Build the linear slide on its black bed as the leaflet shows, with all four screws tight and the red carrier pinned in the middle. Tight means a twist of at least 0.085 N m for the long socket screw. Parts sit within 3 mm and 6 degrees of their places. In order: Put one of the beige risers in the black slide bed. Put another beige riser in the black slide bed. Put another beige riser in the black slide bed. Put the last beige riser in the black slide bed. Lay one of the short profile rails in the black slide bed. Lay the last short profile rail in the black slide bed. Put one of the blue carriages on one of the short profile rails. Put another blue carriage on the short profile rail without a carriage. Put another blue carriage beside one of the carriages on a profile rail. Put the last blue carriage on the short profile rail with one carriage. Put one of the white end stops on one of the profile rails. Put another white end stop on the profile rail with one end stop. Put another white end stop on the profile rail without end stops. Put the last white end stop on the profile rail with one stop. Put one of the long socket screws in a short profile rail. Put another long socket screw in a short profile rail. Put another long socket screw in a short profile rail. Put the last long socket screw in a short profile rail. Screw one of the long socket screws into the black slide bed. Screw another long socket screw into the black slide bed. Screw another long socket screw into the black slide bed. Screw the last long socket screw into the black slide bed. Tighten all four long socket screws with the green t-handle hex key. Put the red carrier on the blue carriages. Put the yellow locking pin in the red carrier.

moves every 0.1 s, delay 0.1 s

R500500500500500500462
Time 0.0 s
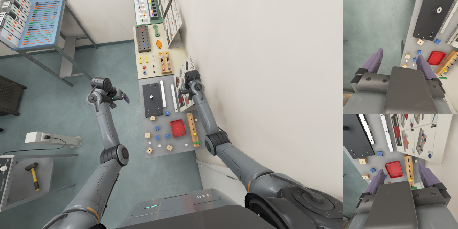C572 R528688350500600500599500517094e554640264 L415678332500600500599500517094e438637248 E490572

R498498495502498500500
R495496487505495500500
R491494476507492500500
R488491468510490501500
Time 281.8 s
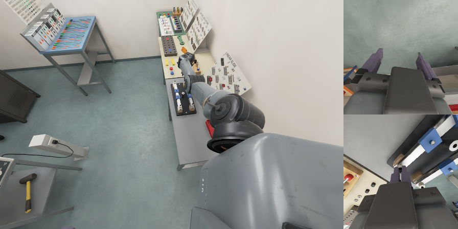C560 R528685445501600500454501411009e527611361 L383679188500600500520500598094e469638179 E423560

R500500500500503500500
R500500500500503500500
R500500500500504500500
R500500500500504500500
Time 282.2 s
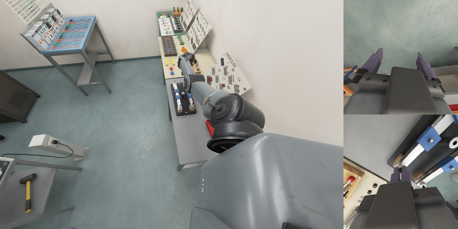C560 R528685445501600500449501414009e527610361 L383679188500600500520500598094e469638179 E423560

R500500500500504500500
R500500500500504500500
R500500500500504500500
R500500500500504500500
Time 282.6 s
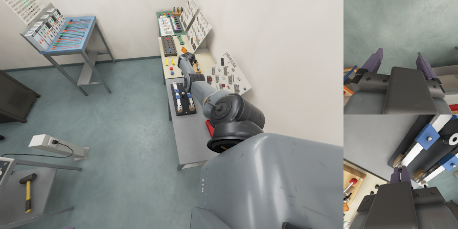C560 R528685445501600500445500417009e527610361 L383679188500600500520500598094e469638179 E423560

R500500500500503500500
R500500500500503500500
R500500500500504500500
R500500500500504500500
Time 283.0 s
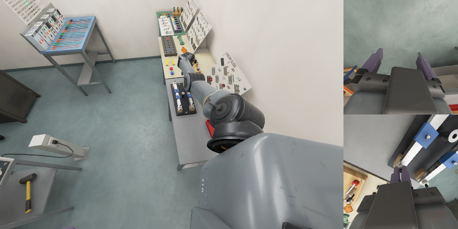C560 R528685445501600500440501420009e527609362 L383679188500600500520500598094e469638179 E423560

R500500500500505500500
R500500500500508500500
R500500500500510500500
R500500500500511500500
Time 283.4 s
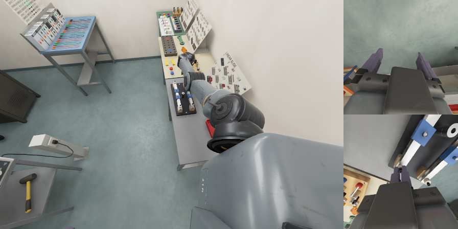C560 R528685445501600500433500426009e526608362 L383679188500600500520500598094e469638179 E423560

R500500500501511500500
R500500500501511500500
R500500500500511500500
R500500500500510500500
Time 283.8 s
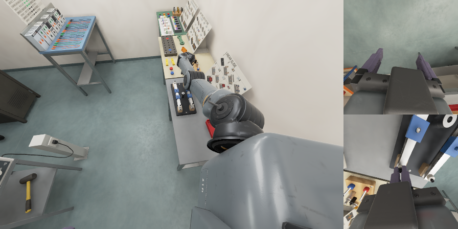C560 R528685445501600501420501440009e526606363 L383679188500600500520500598094e469638179 E423560

R500500500500510500500
R500500500500511500500
R500500500500511500500
R500500500500510500500
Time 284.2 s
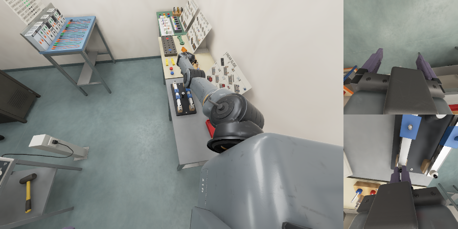C560 R528685445501600501411501453009e526604364 L382679188500600500520500598094e469638179 E423560

R500500500500510501500
R500500500500510500500
R500500500500508500500
R500500500500505500500
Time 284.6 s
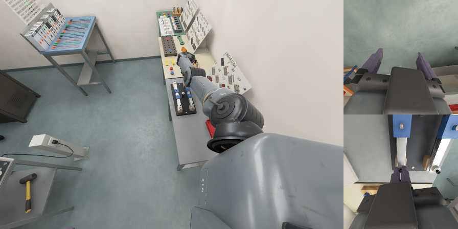C560 R528685445501600501406501465009e526603364 L383679188500600500520500598094e469638179 E423560

R500500500500504500500
R500500500500503500500
R500500500500502500500
hold
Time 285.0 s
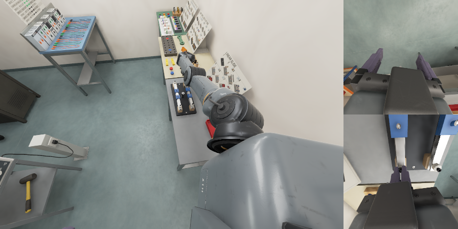C560 R528685445500600501404500471009e526602365 L383679188500600500520500598094e469638179 E423560

R500500500500501500500
hold
hold
R500500500500504500500
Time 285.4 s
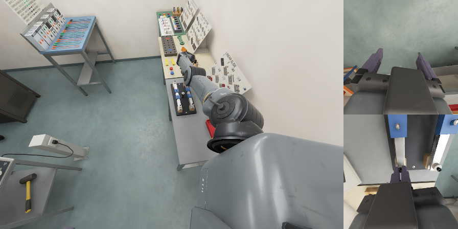C560 R528685445500600501404500471009e526602365 L383679188500600500520500598094e469638179 E423560

R500500500500513500500
R500500500500518500500
R500500500500515500500
R500500499500508500500
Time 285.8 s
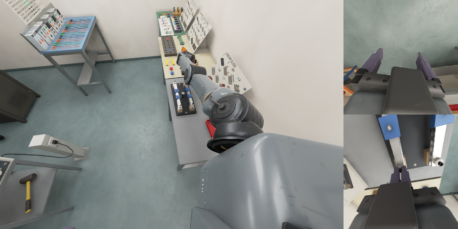C560 R528685445500600501401500490009e526601365 L383679188500600500520500598094e469638179 E423560

hold
hold
R500500500500500500514e503488505
R500500500500499500507
